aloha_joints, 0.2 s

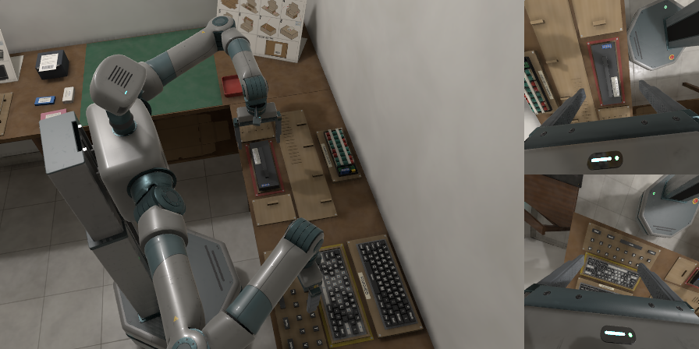R joints 44 100 -27 124 -74 100 -151, 356 -531 1049, 0 0 -100, 0 100 0, 128. L joints 93 26 -86 122 -86 93 -5, 467 56 958, 0 0 -100, -98 20 0, 128. Torso joints 664. Base. Camera 120 -959 2191, 20 57 -80, 93 -37 -4
[1.615, 0.449, -1.508, 2.133, -1.500, 1.618, -0.089, 1.00, 0.765, 1.744, -0.472, 2.161, -1.297, 1.746, -2.629, 1.00, 0.664, 0.000, 0.000, 0.000]

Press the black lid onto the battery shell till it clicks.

[1.628, 0.450, -1.498, 2.131, -1.477, 1.626, -0.090, 1.00, 0.765, 1.742, -0.469, 2.161, -1.296, 1.749, -2.628, 1.00, 0.664, 0.000, 0.000, 0.000]
